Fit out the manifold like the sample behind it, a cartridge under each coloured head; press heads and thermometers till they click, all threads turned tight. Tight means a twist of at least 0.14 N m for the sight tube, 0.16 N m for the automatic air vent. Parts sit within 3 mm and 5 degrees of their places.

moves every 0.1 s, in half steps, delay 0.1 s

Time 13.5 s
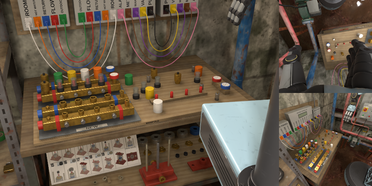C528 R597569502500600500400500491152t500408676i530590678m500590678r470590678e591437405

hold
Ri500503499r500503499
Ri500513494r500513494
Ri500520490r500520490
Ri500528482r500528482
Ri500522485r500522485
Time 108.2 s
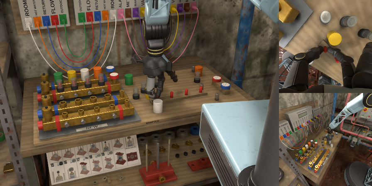C528 R512649514502600505548495588009t500482676i530623658m500515679r470624657e521488441

Rt500508496i500496503m500487494r500495504
Rt500510496i500492506m500485493r500493506
Ri500493505m500486494r500492506
R500500500i500495503m500486494r500492506
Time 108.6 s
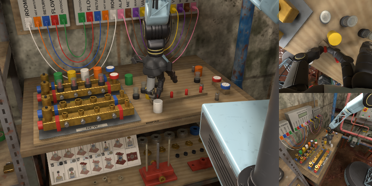C528 R512649514502600505548495588007t500483675i530615665m500513678r470620660e521488441

Ri500498501r500492506
R500494500i500501499r500492505
R498482499i500503498r500492505
R488458493r500492505
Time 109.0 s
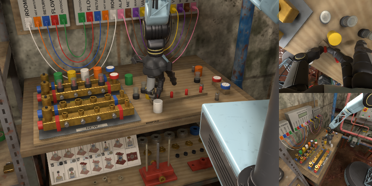C528 R512649514502600505548495588007t500483675i530604673m500513678r470611667e521488441

R472436484r500492505
R447426470500498500500r500492504e477458439
R424430459r500492504
R402452448501498498500i500503498r500493503
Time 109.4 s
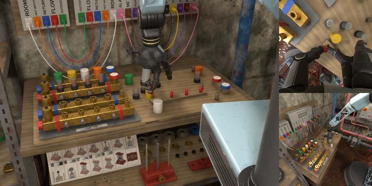C528 R505637511502600505547495588007t500483675i530605672m500513678r470601673e519480432

R392474442501496498500
R388490441
R388498441500498500500
R387502438500496500500
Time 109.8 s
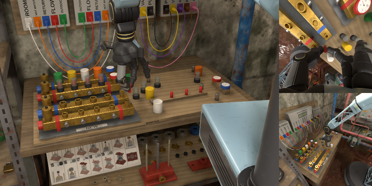C528 R483629499502600506546494589007t500483675i530605673m500513678r470595676e509478418

R386500440
R386500440499498502500
R388502441499496502500
R390500441
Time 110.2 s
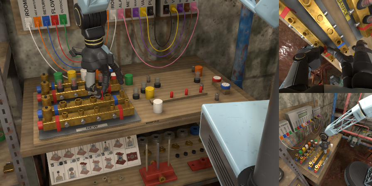C528 R458629485503600505544494590006t500483675i530605673m500513678r470595676e499482408

R397500444500498500500e457530457
R415500453e465528464
R436502466499498502500e475522477
R462508481
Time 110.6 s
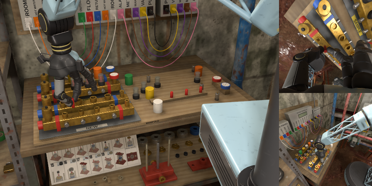C528 R436630473503600506542494590006t500483675i530605672m500513678r470595676e490488398

R484512492
R496510499
R500502500
hold
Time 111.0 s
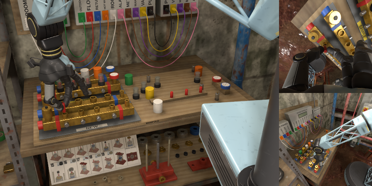C528 R430632470502600505542494591006t500483675i530605672m500513678r470595676e487491397

hold
hold
R501500503
R501504503
R501506503
